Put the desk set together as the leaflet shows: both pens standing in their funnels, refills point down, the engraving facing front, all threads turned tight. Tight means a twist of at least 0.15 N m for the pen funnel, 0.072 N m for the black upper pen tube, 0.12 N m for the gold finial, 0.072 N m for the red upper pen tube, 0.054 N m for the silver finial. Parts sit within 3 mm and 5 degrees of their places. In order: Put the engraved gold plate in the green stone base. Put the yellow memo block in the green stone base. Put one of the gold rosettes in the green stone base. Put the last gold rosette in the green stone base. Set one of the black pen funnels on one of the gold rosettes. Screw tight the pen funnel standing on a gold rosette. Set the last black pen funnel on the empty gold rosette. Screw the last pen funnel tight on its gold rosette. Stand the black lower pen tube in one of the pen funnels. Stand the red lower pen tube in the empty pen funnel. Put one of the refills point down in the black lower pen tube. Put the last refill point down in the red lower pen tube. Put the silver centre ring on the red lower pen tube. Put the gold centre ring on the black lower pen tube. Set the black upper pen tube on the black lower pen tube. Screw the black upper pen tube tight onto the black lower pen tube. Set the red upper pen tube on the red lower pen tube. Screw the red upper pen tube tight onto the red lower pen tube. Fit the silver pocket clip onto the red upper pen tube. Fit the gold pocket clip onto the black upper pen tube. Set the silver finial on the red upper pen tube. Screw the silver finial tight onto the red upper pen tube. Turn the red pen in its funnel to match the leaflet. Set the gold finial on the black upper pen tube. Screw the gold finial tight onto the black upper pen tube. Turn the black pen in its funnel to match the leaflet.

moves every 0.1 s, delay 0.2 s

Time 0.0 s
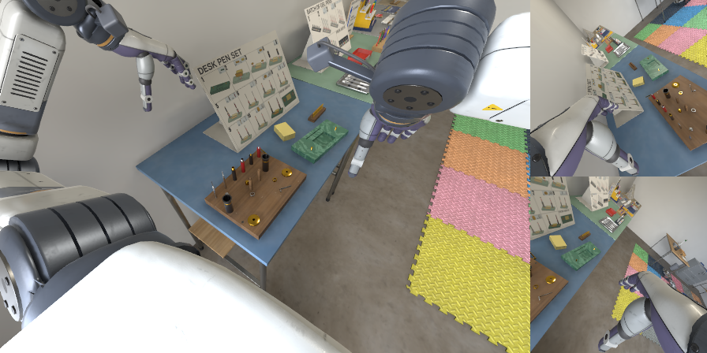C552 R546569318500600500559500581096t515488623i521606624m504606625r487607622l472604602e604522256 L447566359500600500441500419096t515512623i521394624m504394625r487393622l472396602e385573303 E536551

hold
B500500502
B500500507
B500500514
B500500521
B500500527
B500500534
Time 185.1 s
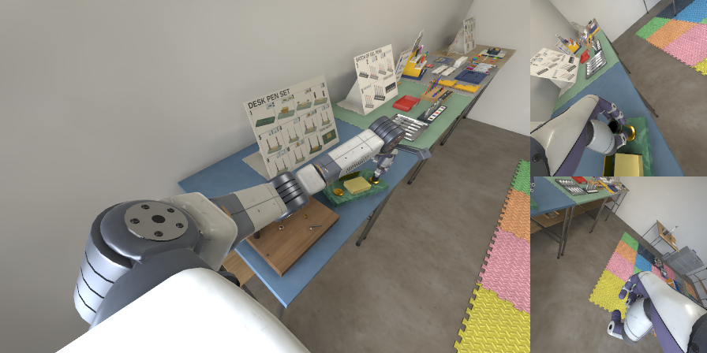C544 R630587235499600500577500564011t518528607i518566608m506543574r490540566l479539559e607540136 L599628387499600500419499441013t515464624i525439625m506435625r490460559l479461553e509598336 E551543

L500499501500540499500
L500499501499534499500
L501499501499521499500r500499499l500499499
L501499500
hold
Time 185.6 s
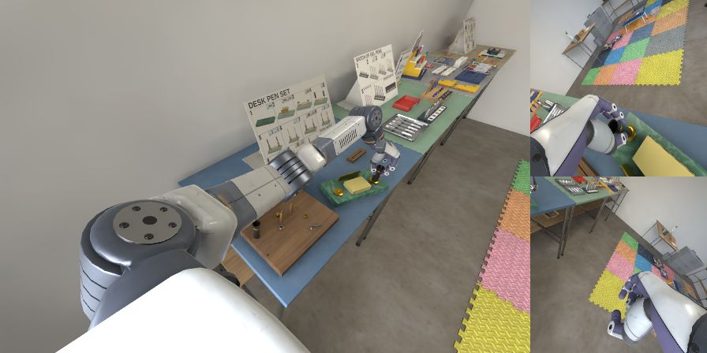C544 R630587235499600500577500564011t518528607i518566608m506543574r490540566l479539559e607540136 L598628388499600499401499511012t515465624i525440625m506435625r490459557l478459552e516583339 E551543

Lr500499499
Lt500489496i499505498m500505498
L502498500t500497499i500501499m500501499
Lt500501500i500499500m500499500r500501501
L502497500t500503500i500496500m500496500
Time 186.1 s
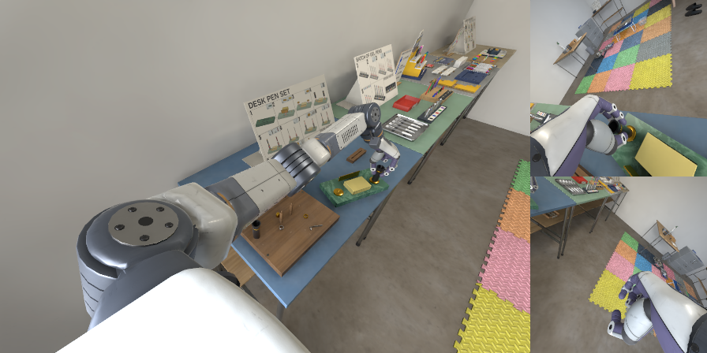C544 R630587235499600500577500564011t518528607i518566608m506543574r490540566l479539559e607540136 L598628388500600499401500513014t515466624i525440625m506435625r490458556l478459551e516583339 E551543

L501498501500495500500t500505500i500493500m500494500l500500501
L501499500500482500500t500506499i499492500r500501502l500501501
L500501499500469500500t499506500i499495501m500500501r500501506l501502505
L500501499500460500500t500504500i499498500r500500505l500501504e483536492
L500501500500455500500t500501500r500500503l500501503
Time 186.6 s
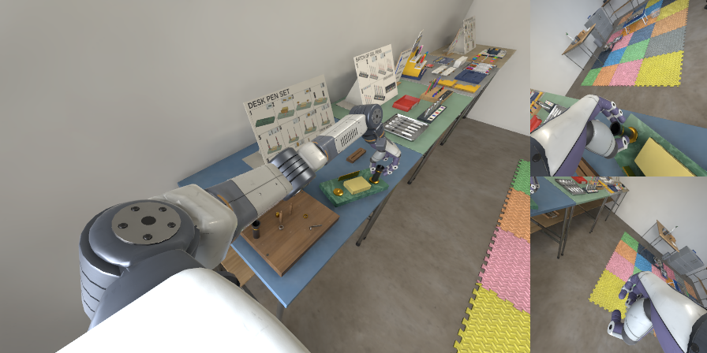C544 R630587235499600500577500564011t518528607i518566608m506543574r490540566l479539559e607540136 L599627388500600499401500488028t515474624i524432625m506430625r490460559l478460553e511591339 E551543

L501500499500452500500m501501500r500500502l500500502
L502500499500449501500r500500502
L502501499500448501500t500492501i500509501m500505500r500500504l501501504e520498486
L502500500500447501500t500490501
L501500500500450501500t500494500i500505500m500506500
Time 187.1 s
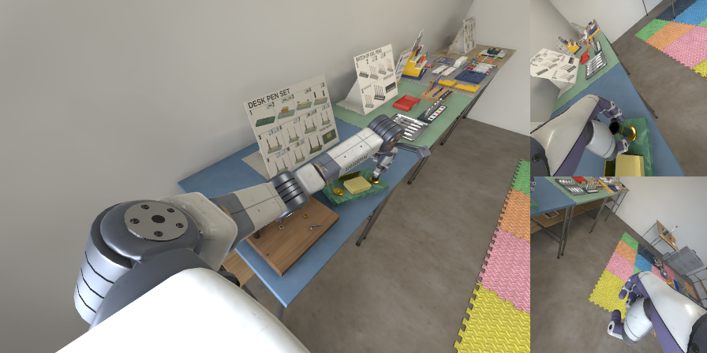C544 R630587235499600500577500564011t518528607i518566608m506543574r490540566l479539559e607540136 L599627388500600499440499420028t515475624i524432625m507432625r490460564l478460557e511599334 E551543

L501500499501456501500i500503499m500502499
L501500500500462502500t501494498i499506498m500505498r500500499l500499499
L500500500500471502500t501487495i498509497m500508496r500500497l500500498
L499500498500485501500t502481493i498511496m499511495l501500497
L499500498500504501500r500500497l501500497
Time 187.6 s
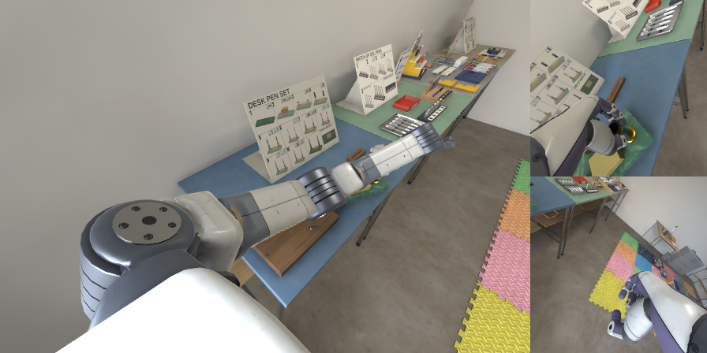C544 R630587235499600500577500564011t518528607i518566608m506543574r490540566l479539559e607540136 L600627388501600500520500402014t515467624i524440625m506435626r490460565l479461559e531585324 E551543

L498499499500523501500r500500497
L497499499499536501500m500511496l501500497
L497499499499544500500t500485495r499500497l500500498e462529519
L497499499500550500500l500500498
L497499500500552500500t498484494r500500497l500500498
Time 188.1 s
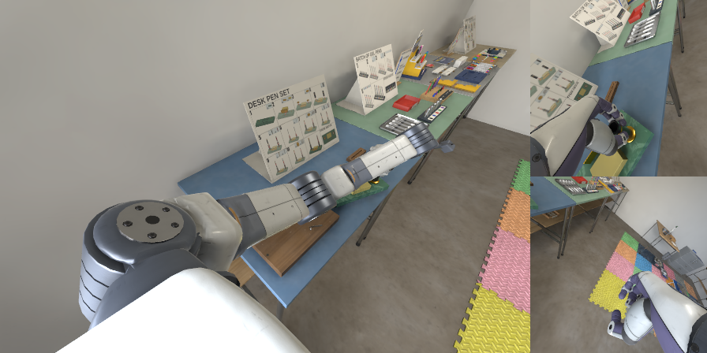C544 R630587235499600500577500564011t518528607i518566608m506543574r490540566l479539559e607540136 L600627388500600500478500403011t517465623i524442625m506436625r491460561l480461555e520596329 E551543

L497499500500553500500
L498499501500552499500
L498499502499552499500i498508498r500499498l500499499
L498499502500547499500
L499499502500541499500
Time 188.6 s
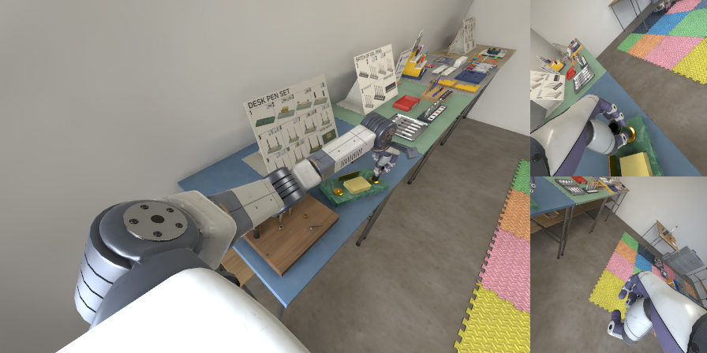C544 R630587235499600500577500564011t518528607i518566608m506543574r490540566l479539559e607540136 L599627387499600500408499462011t517465623i524442625m506436625r491460558l479461552e509596337 E551543

L500499503500537499500t497484494r499499499l500499499
L500499502500525499500
hold
Lm500509496r500498499l500499500
hold
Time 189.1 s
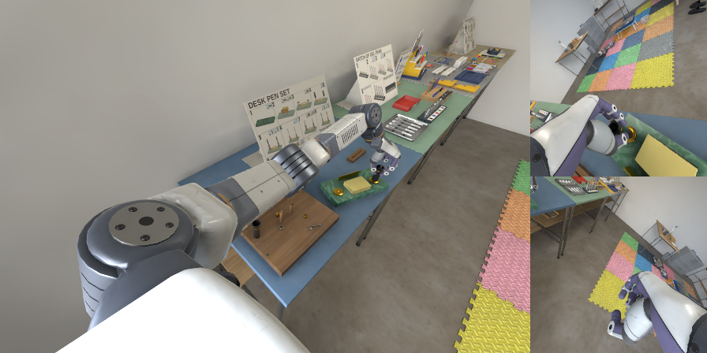C544 R630587235499600500577500564011t518528607i518566608m506543574r490540566l479539559e607540136 L599627388500600500401500513011t517466624i524442625m506437625r490458556l478459551e516583339 E551543

L500500500500500500500
hold
hold
hold
L500500500500500500500t496484494
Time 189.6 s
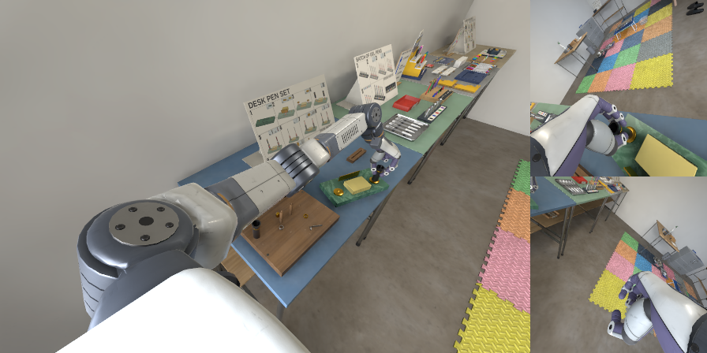C544 R630587235499600500577500564011t518528607i518566608m506543574r490540566l479539559e607540136 L599627388500600500401500512011t516466623i524443625m506437625r490457556l478458551e516584339 E551543

hold
hold
hold
hold
L501499501t499491497i499503499m500506498
L501499502t500499500i500501500m500501500
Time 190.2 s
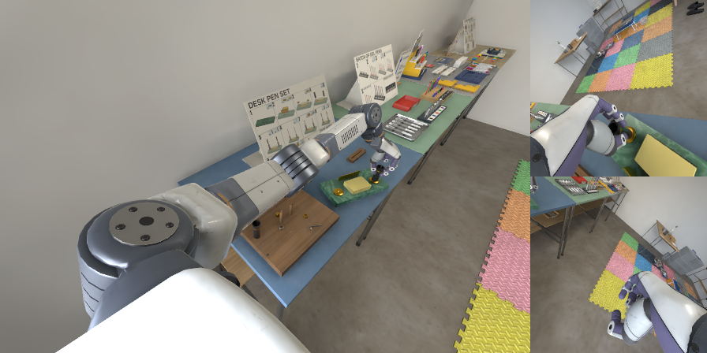C544 R630587235499600500577500564011t518528607i518566608m506543574r490540566l479539559e607540136 L599627387500600500401500512011t514466623i524443625m506436625r490457556l478458551e515584339 E551543

Lt500502500i500498500m500498500
L501499502500497500500t500503500i500496500m500496500
L501500501500484500500t499506500i500490500m500493500r500501502l500501501
L500500501500470500500t499506500i500489500m500496500r500502504l501502503
L500501499500462500500t500505500i500492500m500499500r500503505l501502505e484534492
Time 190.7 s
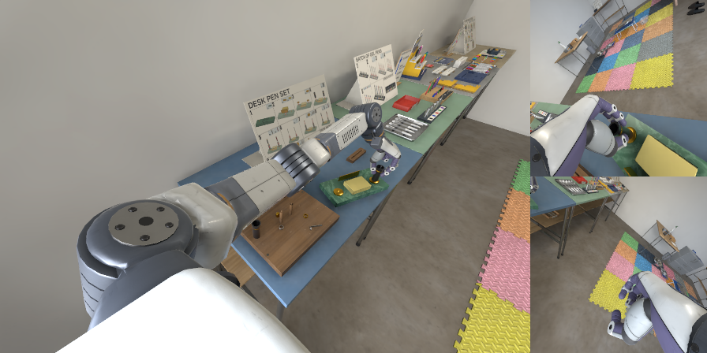C544 R630587235499600500577500564011t518528607i518566608m506543574r490540566l479539559e607540136 L599627388500600500400500507018t515470624i524440625m506434625r490457556l478458551e514587339 E551543

L501500499500455500500t500502500i500497500r500501506
L502500498500451500500i500501500
L502500499500448500500r500500504l500500502
L502501499500446500500t500493500i500507500m501505500r500501504l500500504
L502500500500446501500t500490500i500505500
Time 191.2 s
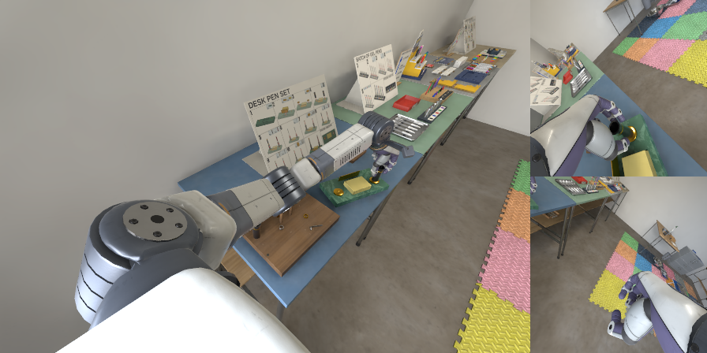C544 R630587235499600500577500564011t518528607i518566608m506543574r490540566l479539559e607540136 L599627388500600500424500435029t515475624i524431625m506431626r490459563l479461556e511599334 E551543

L502500500500448501500t500494501i500505500m500506500
L502500499500457501500t500497500i500505500m500500499
L501500499500465501500t501495498i499504499m499505498r500499499l500500499
L500500500500468501500t502483493i498509497m499511495r500500497l500500497
L500500499500477502500t504472487i497513494m499517493l501500497
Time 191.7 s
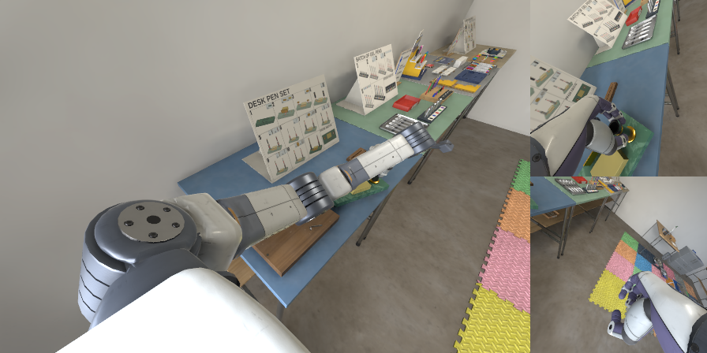C544 R630587235499600500577500564011t518528607i518566608m506543574r490540566l479539559e607540136 L600627388501600500504500400017t515468625i524439626m507434626r490460567l479461560e528589325 E551543

Lt504471487i498513495m499517493r500500497
Li498514494m499518492r500500497l501499498
L499499498499501500500t503473488r500500497l501500498
L499499498r500500497l500500498
Lt501473488r500500497l500500498
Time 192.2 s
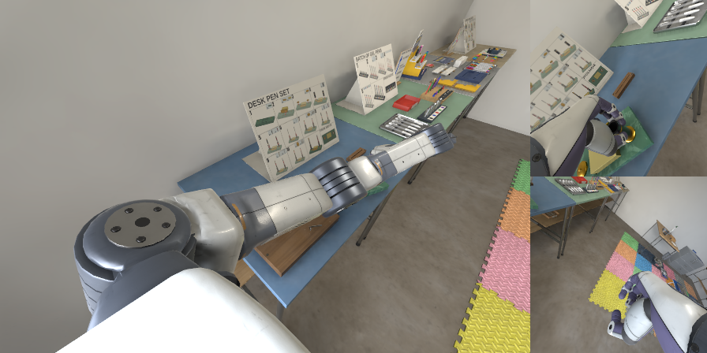C544 R630587235499600500577500564011t518528607i518566608m506543574r490540566l479539559e607540136 L600627388500600500530500405012t516465623i524440625m505436625r490460562l479460556e534580322 E551543

hold
Lr500499497l500499498
hold
L499499498500508500500
L499499498500520500500t500473488r499499499l500499498
L498499499499528501500
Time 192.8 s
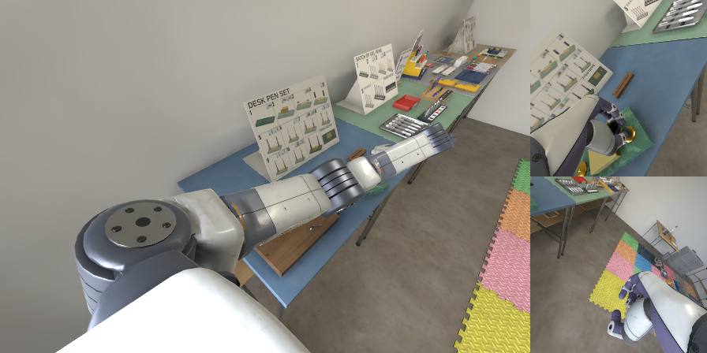C544 R630587235499600500577500564011t518528607i518566608m506543574r490540566l479539559e607540135 L600627388501600500528500404011t516464623i524441624m504436625r491459558l479459553e533583323 E551543

L497499499499531501500
L497499499500530500500t499474488i498512496r500499499
L498499500500527500500
L498499500500525500500e480510511
L498499501500524500500t497474488i497510496r500499499
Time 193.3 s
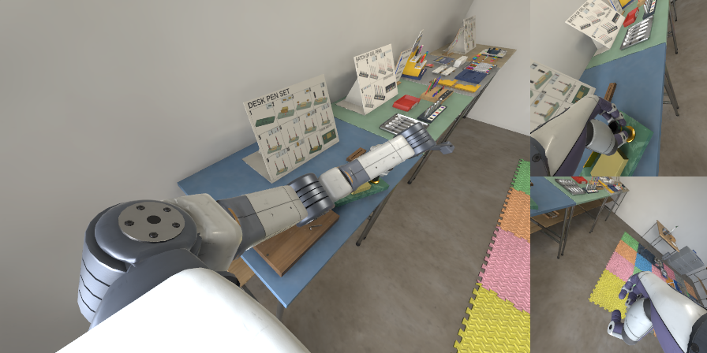C544 R630587235499600500577500564011t518528607i518566608m506543574r490540566l479539559e607540136 L600627387500600500479500402009t517464623i524442624m504436625r490458556l478458551e520597328 E551543

L498499501499524500500
L498499501499524500500
L498499501500523500500
L498499502500524499500t497475488m502517492
L498498502500524499500
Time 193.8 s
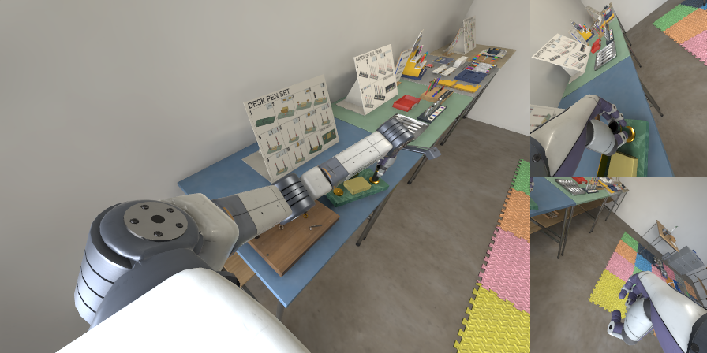C544 R630587235499600500577500564011t518528607i518566608m506543574r490540566l479539559e607540136 L600627387500600500440500420009t517464623i523443624m504437625r490457556l478458551e513600332 E551543

L498498502500524500500
L499498502500524500500t496475488i498509496
L499498502500524499500
L499498502500520499500
L499498502500514500500
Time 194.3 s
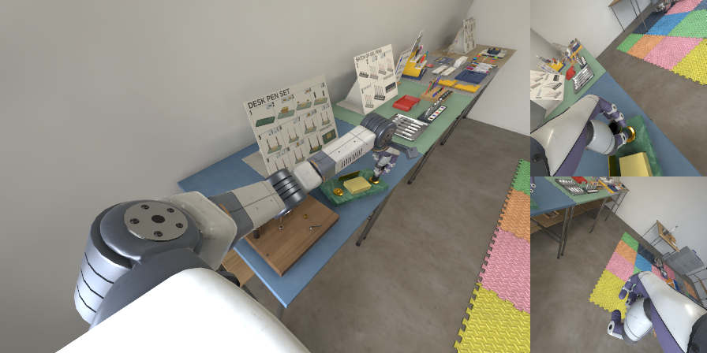C544 R630587235499600500577500564011t518528607i518566608m506543574r490540566l479539559e607540136 L599627387500600500412500452010t517465623i523443624m506437625r490457556l478458551e510597336 E551543

L500498502500510500500t494474488m499516493
L500498502500509499500
L500498502500509499500
L500498502501509500500m500517492
L500498502501509500500
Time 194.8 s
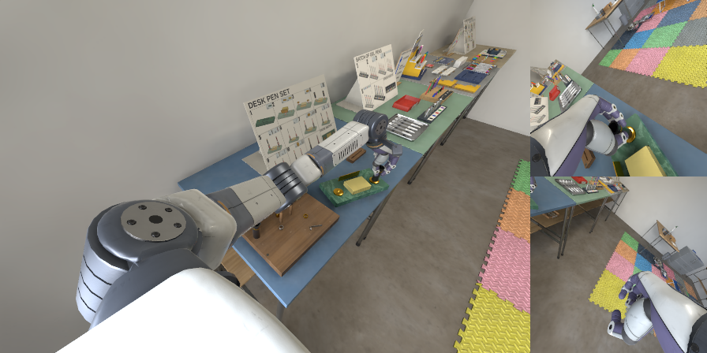C544 R630587235499600500577500564011t518528607i518566608m506543574r490540566l479539559e607540136 L599628387500600499404500472010t517464623i523443624m505437625r490457556l478458551e510595337 E551543

L500500500500499500500
Lt492474487
hold
hold
L500500501
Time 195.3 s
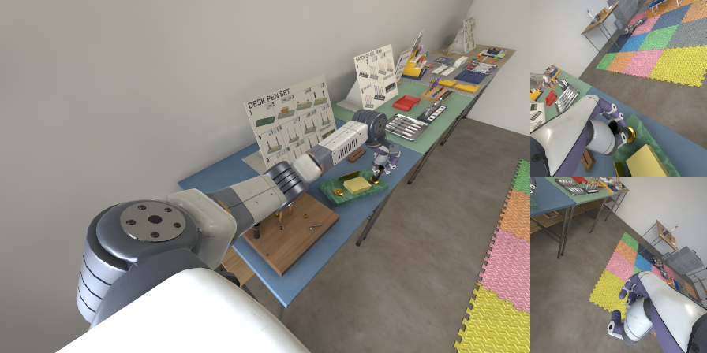C544 R630587235499600500577500564011t518528607i518566608m506543574r490540566l479539559e607540136 L599628387500600500403500475009t517464623i523443624m505437625r490457556l478458551e510595337 E551543

Lt495478490i499507497m500515493
Lt496490497i499503499m500506498
Lt500501500i500499500m500499500
Lt500503500i500497500m500497500
Lt499504500i500496500m500495500
Lt498512500i500488501m501490500r500500503l500501503
Lt497514501i500485501r500501503
Lt498509501i500488501m501496500r500502507l501502506
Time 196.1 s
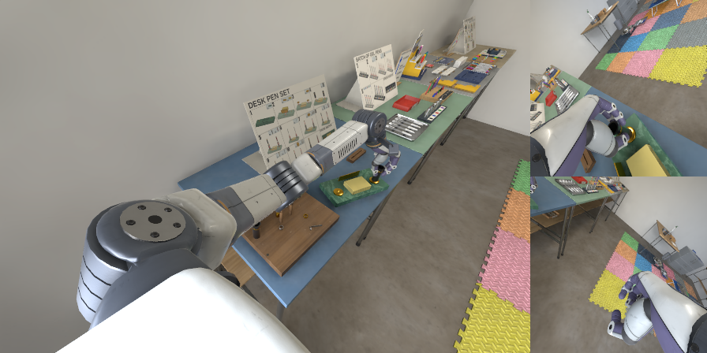C544 R630587235499600500577500564011t518528607i518566608m506543574r490540566l479539559e607540136 L599628387500600500403500476021t517470623i524437624m505431625r490457556l478459551e511594337 E551543

Li500496501r500501504
Ll500500503
Li500502500r500500502l500500502
Lr500500502l500500502
Ll501501502
Lr500500502
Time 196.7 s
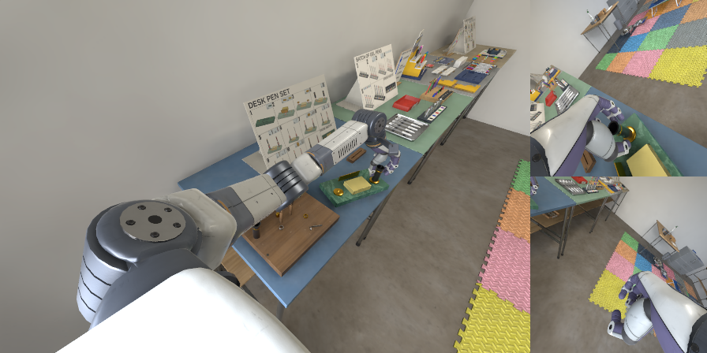C544 R630587235499600500577500564011t518528607i518566608m506543574r490540566l479539559e607540136 L599628387500600500403500476037t515479624i524428626m506427625r490459563l478460558e511594337 E551543

hold
Ll500500501
L500494500r500501501
L500486500
L500481500
L500482500
L500488500
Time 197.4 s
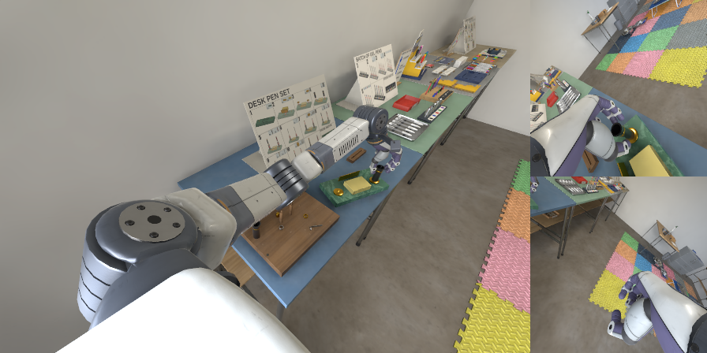C544 R630587235499600500577500564011t518528607i518566608m506543574r490540566l479539559e607540136 L599623387500600500403500476037t515479624i524428625m506427625r490460566l479461560e511593338 E551543

hold
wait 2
Li500499500
Lt500506501i499492502m500507497
Lt500517502i496480502m499521482
Lt500527500i495472500m500529462
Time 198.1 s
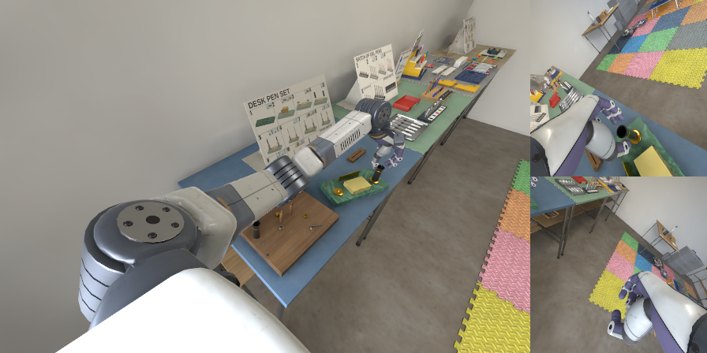C544 R630587235499600500577500564011t518528607i518566608m506543574r490540566l479539559e607540136 L599620387500600500403500476038t515480625i524426626m506428625r490460566l479461560e511592338 E551543

Lt500527498i494475497m500520460
Li494485496m501508469
Li496494498m501502487
Lt500503499m501501494
Lm500500496
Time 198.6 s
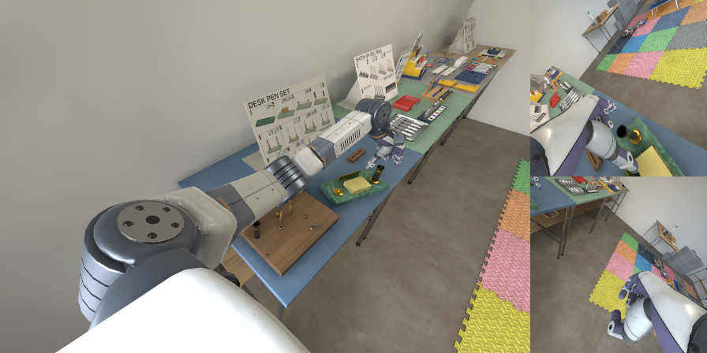C544 R630587235499600500577500564011t518528607i518566608m506543574r490540566l479539559e607540136 L599620387500600500403500476070t515511623i515396624m506456578r490460566l479461560e511592338 E551543

hold
L500497500500499500500
L499490499500495500500
L497483496500492500500
L491478487500489500500
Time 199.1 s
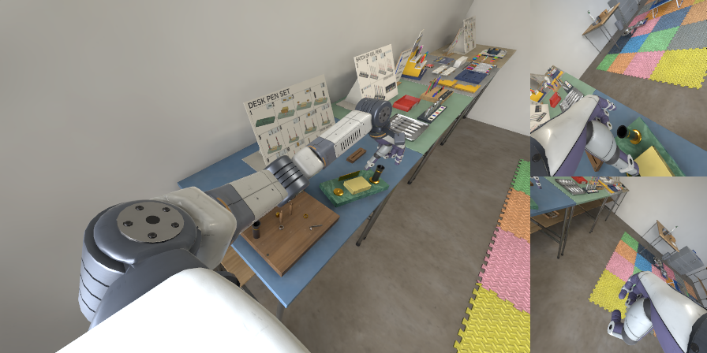C544 R630587235499600500577500564011t518528607i518566608m506543574r490540566l479539559e607540136 L599618387500600500404500473072t515512623i515394624m506456574r490460566l479461560e511592338 E551543

L487478482500487500500
L488484482500484500500
L490491485499482500500
L489493483499482501500
L486493479500482501500
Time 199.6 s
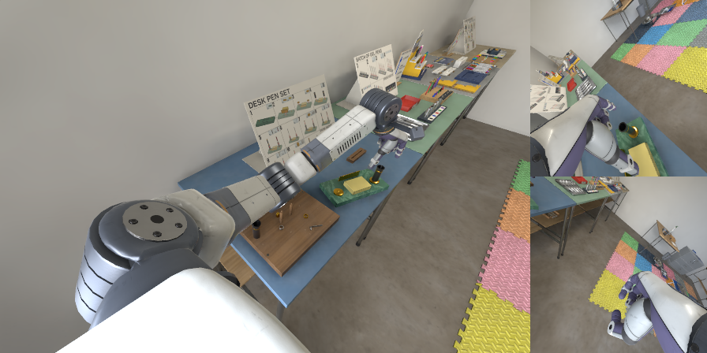C544 R630587235499600500577500564011t518528607i518566608m506543574r490540566l479539559e607540136 L594608379501600500414501448072t515512623i515394624m506456574r490460566l479461560e506598338 E551543

L484492475500482500500
L482492473500482501500
L482492472499482501500
L482492472499482501500
L482491472500483501500
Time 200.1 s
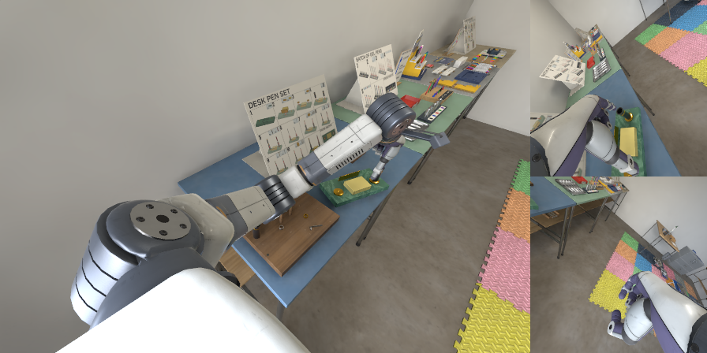C544 R630587235499600500577500564011t518528607i518566608m506543574r490540566l479539559e607540136 L585604366501600500437501422072t515512623i515394624m506456574r490460566l479461560e504605334 E551543

L483492474500484501500
L488493479499488501500e503499499
L494492483500492500500e486473529
L492495487500492501500e474453546
L487498488499490502500e476447542
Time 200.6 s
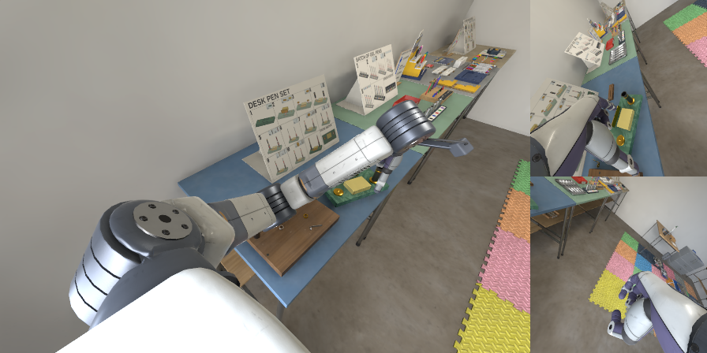C544 R630587235499600500577500564011t518528607i518566608m506543574r490540566l479539559e607540136 L578599353502600501459501409072t515512623i515394624m506456574r490460566l479461560e502603336 E551543

L486495482498487501500e482438536
L486493478499485500500e488430530
L486494480499483501500e495433520
L487496483498482501500e502441510
L488496484498484501500e505449504
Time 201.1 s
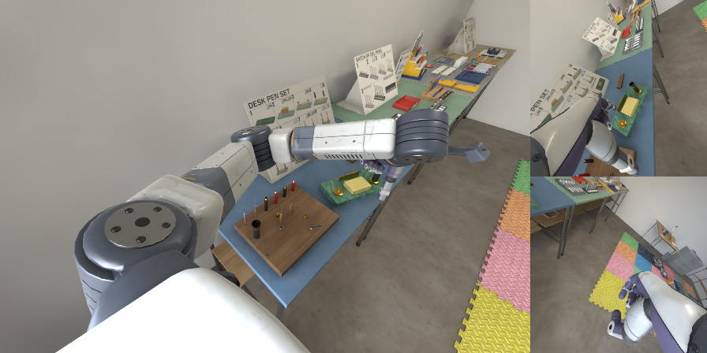C544 R630587235499600500577500564011t518528607i518566608m506543574r490540566l479539559e607540136 L571597344501600501483501402072t515512623i515394624m506456574r490460566l479461560e494571354 E551543

Re500501499 L488497484499487501500e505460500
L490501485500490501500e505475499
L492506488500492500500e505486498
L496506494e502493499
L499502499499499501500
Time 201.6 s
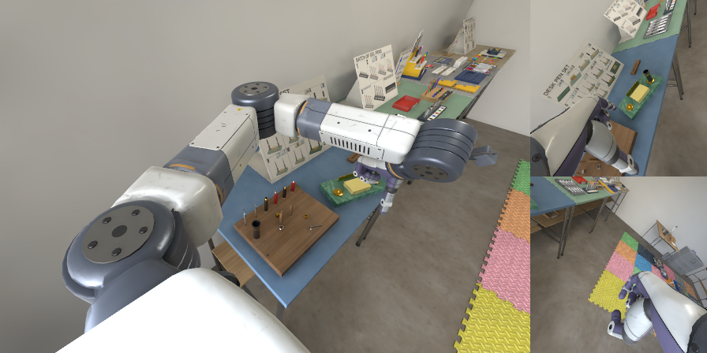C544 R630588235500600500577500564011t518528607i518566608m506543574r490540566l479539559e607541136 L565598336501600501506501400072t515512623i515394624m506456574r490460566l479461560e497554354 E551543

hold
hold
B500500501
B500500510
B500500526
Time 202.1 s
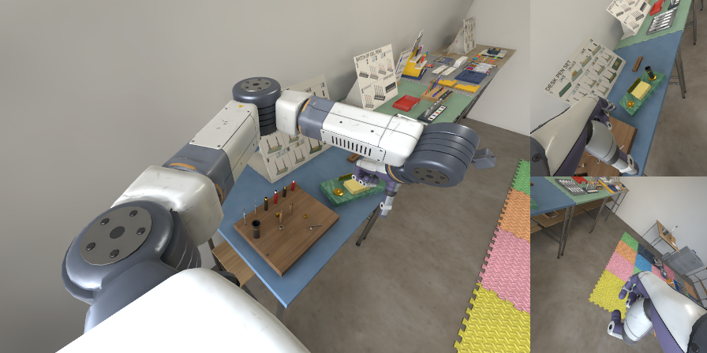C544 R630587235499600500577500564011t518528607i518566608m506543574r490540566l479539559e607540136 L565598335500600500507500400072t515512623i515394624m506456574r490460566l479461560e497552354 E551543

B500500543
B500500556
B500500563
B500500564
B500500557
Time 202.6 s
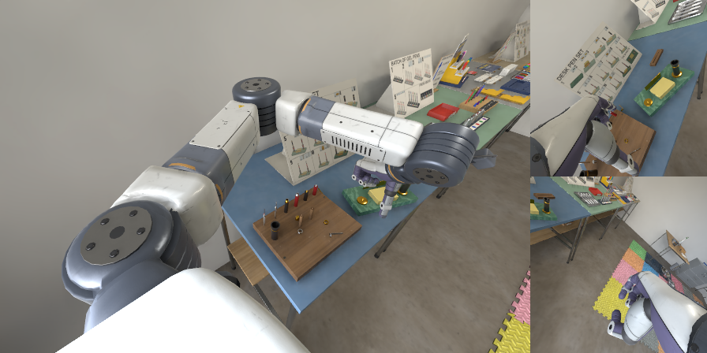C544 R630587235499600500577500564011t518528607i518566608m506543574r490540566l479539559e607540136 L565598335500600500507500400072t515512623i515394624m506456574r490460566l479461560e497552354 E551543

B500500547
B500500531
L500500499 B500500513
hold
hold
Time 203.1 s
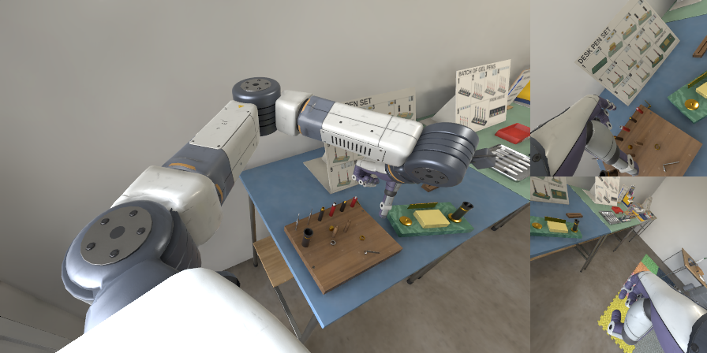C545 R630587235499600500577500564011t518528607i518566608m506543574r490540566l479539559e608540135 L565598335500600500507500400072t515512623i515394624m506456574r490460566l479461560e497552353 E551543

hold
hold
hold
E492501
E468501
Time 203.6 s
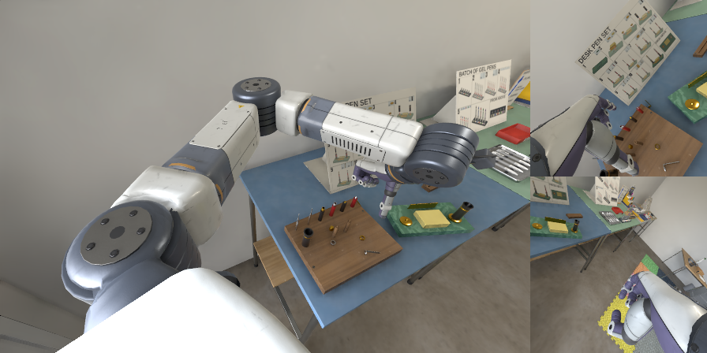C544 R630587235499600500577500564011t518528607i518566608m506543574r490540566l479539559e607540136 L565598335500600500507500400072t515512623i515394624m506456574r490460566l479461560e497552354 E551543

E434501
E403500
E386500
E388500
E408501
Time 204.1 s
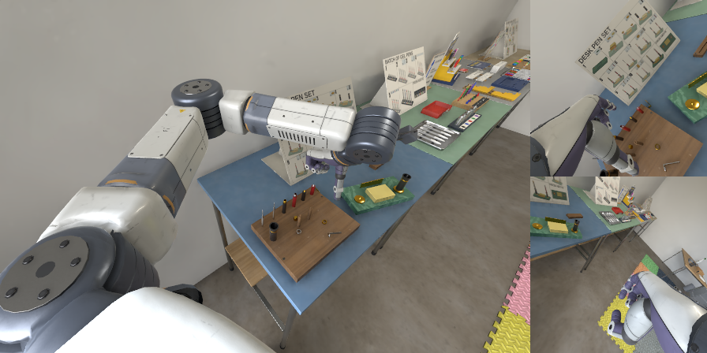C545 R619587279499600500550500587011t518528607i518566608m506543574r490540566l479539559e632540178 L523598351500600500541500409072t515512623i515394624m506456574r490460566l479461560e453552345 E531543

E442501
hold
hold
hold
hold
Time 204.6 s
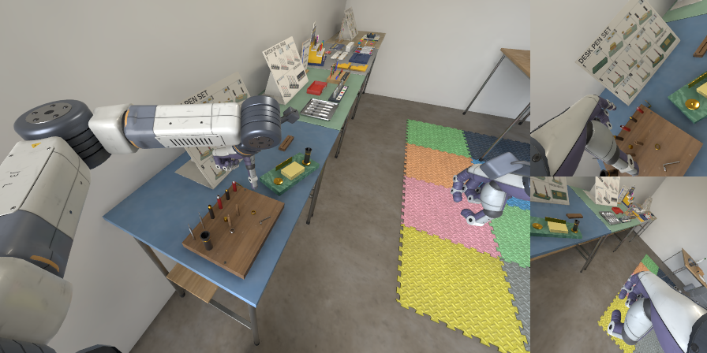C545 R596587314499600500520500598011t518528607i518566608m506543574r490540566l479539559e641540222 L483598351500600500568500426072t515512623i515394624m506456574r490460566l479461560e418552323 E512544

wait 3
Li502500500m500500504
Li504500500m499495523
Li507500500m499477542
Li507499500m500446545
Lm501444528
Lm501462509
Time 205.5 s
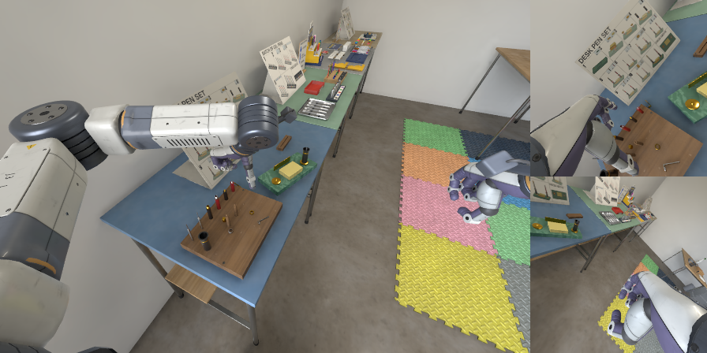C545 R596587314499600500520500598011t518528607i518566608m506543574r490540566l479539559e641540223 L482598351500600500568500427077t515512623i520395624m505446607r490460566l479461560e418552323 E512544

Lm501482500
hold
hold
hold
hold
